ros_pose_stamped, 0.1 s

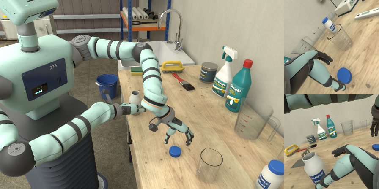R 394 200 84, -38 79 -47, 90 44 0, 81, tips 13 -10 103, 18 89 104, 3 90 105. L 646 134 62, 0 0 -100, -87 -50 0, 68, tips 13 1 105, 18 -79 106, 4 -80 105. Camera 817 -381 620, -45 70 -55, 83 56 2
right_pose: {position: {x: 0.3943, y: 0.2002, z: 0.0844}, orientation: {x: -0.456, y: -0.727, z: -0.272, w: 0.435}}
right_gripper: {position: 0.0806}
right_thumb: {thumb_x: 0.0126, thumb_y: -0.0104, thumb_z: 0.1033}
right_index: {index_x: 0.0178, index_y: 0.0890, index_z: 0.1043}
right_middle: {middle_x: 0.0034, middle_y: 0.0896, middle_z: 0.1053}
left_pose: {position: {x: 0.6459, y: 0.1340, z: 0.0620}, orientation: {x: 0.866, y: -0.500, z: -0.001, w: 0.000}}
left_gripper: {position: 0.0677}
left_thumb: {thumb_x: 0.0128, thumb_y: 0.0009, thumb_z: 0.1049}
left_index: {index_x: 0.0177, index_y: -0.0791, index_z: 0.1055}
left_middle: {middle_x: 0.0035, middle_y: -0.0798, middle_z: 0.1052}

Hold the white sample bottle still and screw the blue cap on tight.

right_pose: {position: {x: 0.3889, y: 0.2104, z: 0.0781}, orientation: {x: -0.455, y: -0.725, z: -0.274, w: 0.439}}
right_gripper: {position: 0.0780}
right_thumb: {thumb_x: 0.0126, thumb_y: -0.0054, thumb_z: 0.1043}
right_index: {index_x: 0.0178, index_y: 0.0840, index_z: 0.1053}
right_middle: {middle_x: 0.0034, middle_y: 0.0846, middle_z: 0.1053}
left_pose: {position: {x: 0.6449, y: 0.1340, z: 0.0523}, orientation: {x: 0.866, y: -0.500, z: -0.001, w: 0.000}}
left_gripper: {position: 0.0609}
left_thumb: {thumb_x: 0.0128, thumb_y: -0.0021, thumb_z: 0.1049}
left_index: {index_x: 0.0177, index_y: -0.0751, index_z: 0.1055}
left_middle: {middle_x: 0.0035, middle_y: -0.0748, middle_z: 0.1052}
